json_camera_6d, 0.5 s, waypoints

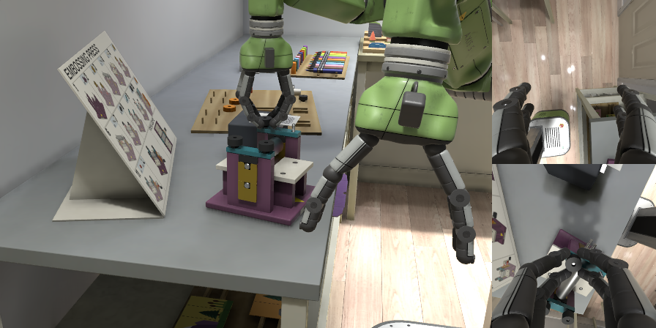R 36 -85 1017, 0 93 37, 100 -4 9, 9, tips 19 -13 146, 18 13 146, -18 13 147, -18 -12 147. L 138 65 549, -13 98 16, -96 -17 24, 126, tips 18 74 147, 18 -74 147, -18 -74 147, -18 74 147. Base. Camera 1229, 0 -93 -36
{"right": {"position": [0.036, -0.085, 1.017], "rotation": [-0.097, -0.365, 0.926, 0.995, -0.037, 0.090], "gripper": 0.009, "thumb": [0.019, -0.013, 0.146], "index": [0.018, 0.013, 0.146], "middle": [-0.018, 0.013, 0.147], "ring": [-0.018, -0.012, 0.147]}, "left": {"position": [0.138, 0.065, 0.549], "rotation": [-0.260, 0.121, -0.958, -0.956, -0.170, 0.239], "gripper": 0.126, "thumb": [0.018, 0.074, 0.147], "index": [0.018, -0.074, 0.147], "middle": [-0.018, -0.074, 0.147], "ring": [-0.018, 0.074, 0.147]}, "base": [0.000, 0.000, 0.000]}

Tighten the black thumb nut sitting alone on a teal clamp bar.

{"right": {"position": [0.036, -0.084, 1.017], "rotation": [-0.925, -0.144, 0.352, 0.380, -0.336, 0.862], "gripper": 0.009, "thumb": [0.019, -0.013, 0.147], "index": [0.018, 0.013, 0.147], "middle": [-0.018, 0.013, 0.147], "ring": [-0.018, -0.012, 0.147]}, "left": {"position": [0.138, 0.065, 0.549], "rotation": [-0.262, 0.126, -0.957, -0.956, -0.167, 0.240], "gripper": 0.126, "thumb": [0.018, 0.074, 0.147], "index": [0.018, -0.074, 0.147], "middle": [-0.018, -0.074, 0.147], "ring": [-0.018, 0.074, 0.147]}, "base": [-0.001, 0.001, -0.001]}
